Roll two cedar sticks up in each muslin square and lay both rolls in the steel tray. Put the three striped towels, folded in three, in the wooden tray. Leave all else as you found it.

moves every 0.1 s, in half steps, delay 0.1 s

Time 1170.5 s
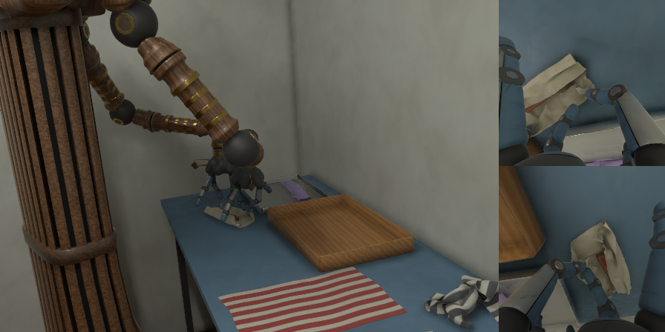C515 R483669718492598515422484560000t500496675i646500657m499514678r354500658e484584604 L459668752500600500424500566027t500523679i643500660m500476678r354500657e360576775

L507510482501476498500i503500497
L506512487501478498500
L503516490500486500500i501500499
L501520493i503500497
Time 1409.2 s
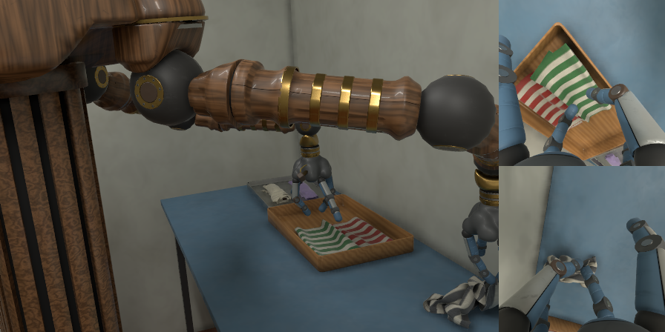C515 R622644512507600502401507515000t500490681i615500677m500509681r379500676e564532428 L538645637503600502407503463030t500525679i646500658m500475679r354500657e434563659

R462446517499496497500
R462446517499496497500
R460446519501494498500
R460448519501494498500
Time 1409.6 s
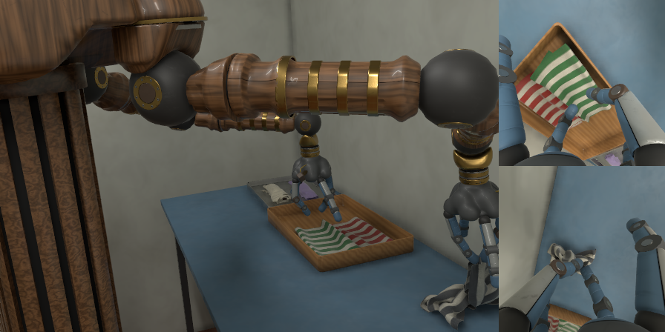C515 R613631517511599502401510510000t500490681i615500677m500509681r379500676e564524425 L538645637503600502407503463030t500525679i646500658m500475679r354500657e435563659

R458448520501494496500e501466503 Le505502496
R455452523501494496500e503466509
R451456525499494497500
R448464527499494497500
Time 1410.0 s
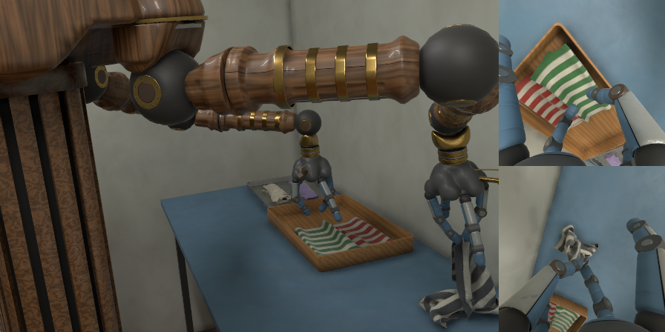C515 R605621521514599503401514506000t500490681i615500677m500509681r379500676e563516425 L538645637503600502407503463030t500525679i646500658m500475679r354500657e435562659

R446470526498492499500
R446470529500492500500e505482521
R445472531501494498500
R443472531499492497500
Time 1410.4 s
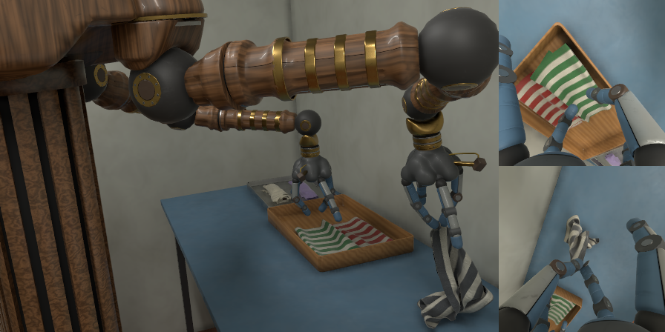C515 R592614528516599504401516501000t500490681i615500677m500509681r379500676e564512427 L538646637503600502407503463030t500525679i646500658m500475679r354500657e435564659

R443472531498492499500
R444474529498494499500
R444474529498494499500m500466476e509484530
R444474529498492499500e508480534
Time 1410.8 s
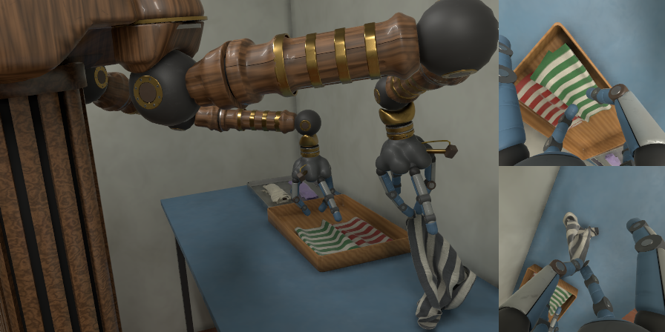C515 R581609534517598504402517496000t500490681i615500677m500509681r379500676e565508432 L538645637503600502407503463030t500525679i646500658m500475679r354500657e435563659

R444474529499492497500e507484532
R444474529499492497500e507488532
R444472529498492499500e508486534
R444472529498492499500e507484539
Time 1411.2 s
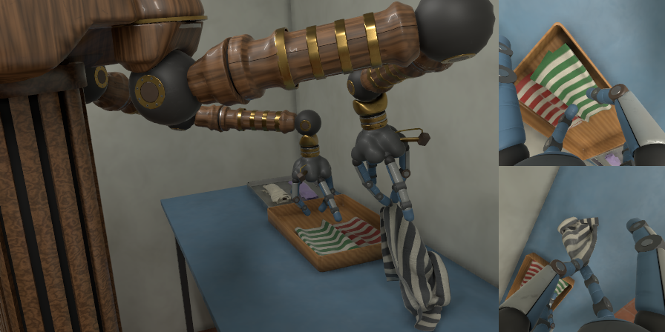C515 R569603540519598504402519490000t500490681i615500677m500509681r379500676e566503439 L538645637503600502407503463030t500525679i646500658m500475679r354500657e435563659

R446474529498494499500
R455480523500494500500
R468486515500496500500
R483492508
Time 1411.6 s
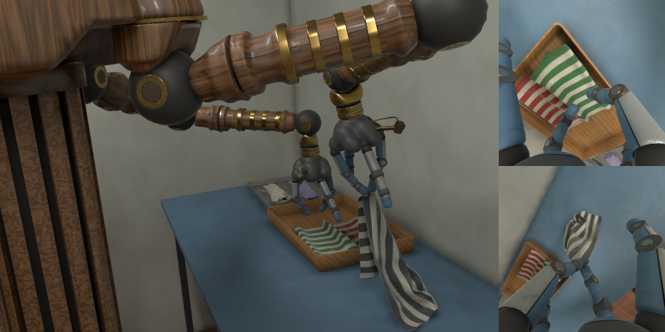C515 R559598546520598505403520485000t500490681i615500677m500509681r379500676e567501445 L538646638503600502407503463030t500525679i646500658m500475679r354500657e435563659

hold
hold
hold
hold
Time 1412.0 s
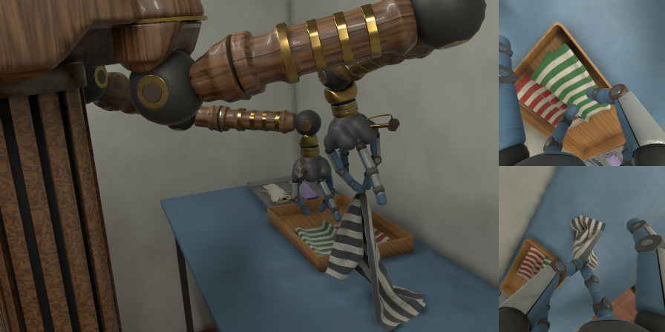C515 R558598547520598505403520485000t500490681i615500677m500509681r379500676e567501446 L538645637503600502407503463030t500525679i646500658m500475679r354500657e435563659

R497498498
R497500498
hold
hold
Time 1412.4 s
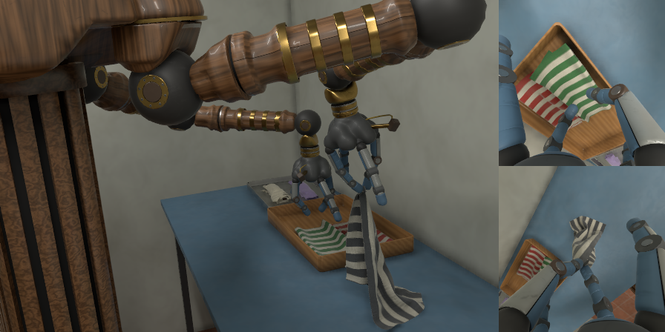C515 R558598547519598505403520485000t500490681i615500677m500509681r379500676e567501446 L538645637503600502407503463030t500525679i646500658m500475679r354500657e434563659

R498498499
hold
R498498499501500498500
hold
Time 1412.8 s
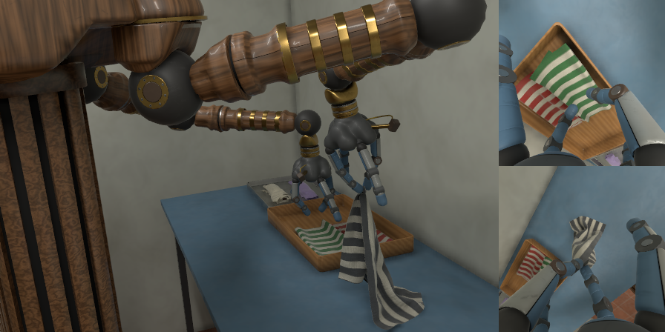C515 R558598547520598505403520485000t500490681i615500677m500509681r379500676e567501445 L538645637503600502407503463030t500525679i646500658m500475679r354500657e435563659

hold
hold
R497496498 L498496499
R496490499e501490506 L498490499e507490497
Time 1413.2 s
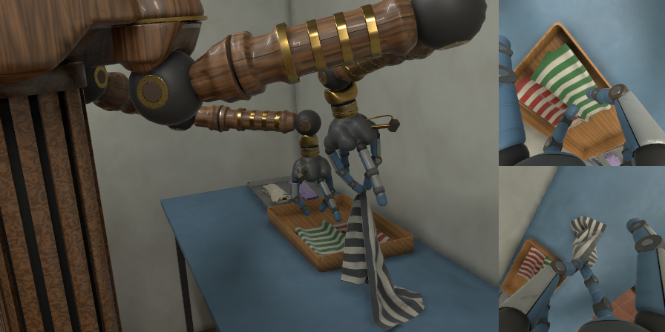C515 R558598547520598505403521485000t500490681i615500677m500509681r379500676e567501445 L538645637503600502407503463030t500525679i646500658m500475679r354500657e435563659

R497480501e502480508 L498480499e507480497
R498468499e503474507 L497468501e505470496
R497460498e502466504 L496460499e505462496
R497452498e501460506 L497452498e507456497
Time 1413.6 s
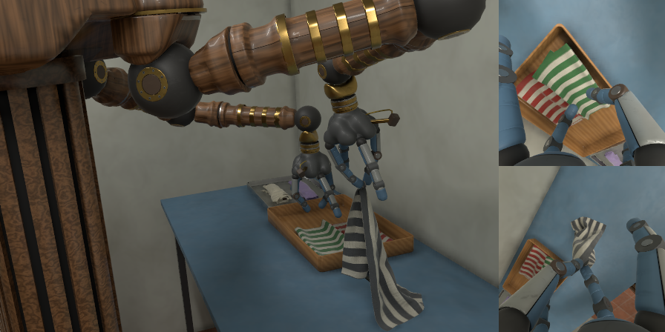C515 R558593547520598505403521485000t500490681i615500677m500509681r379500676e567493445 L538640638503600502407503463030t500525679i646500658m500475679r354500657e434556659

R498446499e499456504 L498446499e507456497
R497448501e499458504 L498446499e507456497
R497454501e501462506 L498454499e507458497
R497458501e501464506 L497458501e507460497
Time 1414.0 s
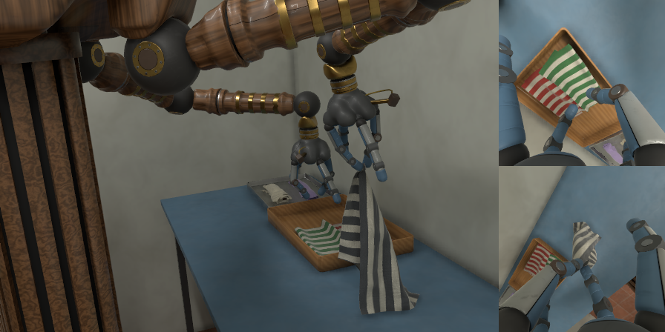C515 R558582547520598505403521485000t500490681i615500677m500509681r379500676e567483445 L538629637503600502407503463030t500525679i646500658m500475679r354500657e434546659

R498460499e501466506 L497462501e507462497
R498460499e502466504 L498460499e507462497
R497460498e501466506 L498460499e508464496
R496462499e503468507 L498462499e506464495
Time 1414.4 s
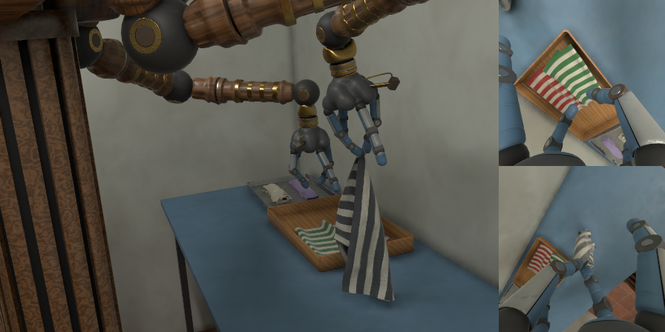C515 R558573547520598505403521485000t500490681i615500677m500509681r379500676e567474445 L538620637503600502407503463030t500525679i646500658m500475679r354500657e435538659

R497458501e503464507 L496458499e507460497
R498458499e501464506 L496458499e507460497
R497458498e502466504 L497460501e507462497
R496460499e501466506 L498460499e508462496
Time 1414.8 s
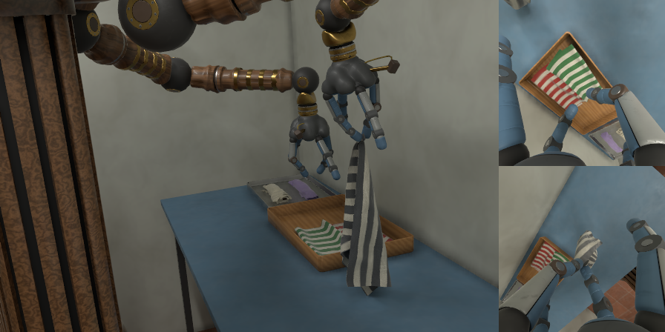C515 R558564547520598505403521485000t500490681i615500677m500509681r379500676e567466445 L538611637503600502407503463030t500525679i646500658m500475679r354500657e434529660

R497460501e503466507 L498460499e508462496
R498460499e503464507 L498460499e508462496
R498458499e501462506 L498456499e507460497
R497458498e501466506 L497458498e507462497
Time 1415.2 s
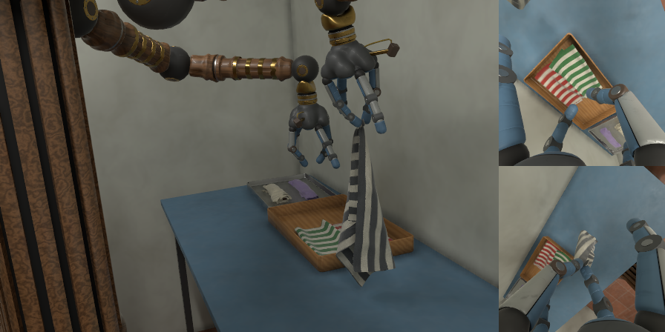C515 R558555547520598505403521485000t500490681i615500677m500509681r379500676e567456445 L538602637503600502407503463030t500525679i646500658m500475679r354500657e434520659

R496460499e501468506 L496462499e507464497
R497464501e503470507 L497466501e508466496
R498472499e504472508 L498472499e507468493
R498484499e504482508 L498482499e509476494
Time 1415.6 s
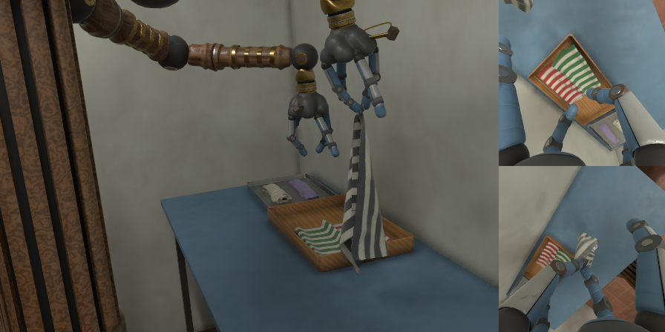C515 R558547547520598505403521485000t500490681i615500677m500509681r379500676e567449445 L538594638503600502407503463030t500525679i646500658m500475679r354500657e434512659

hold
R497498498
hold
hold
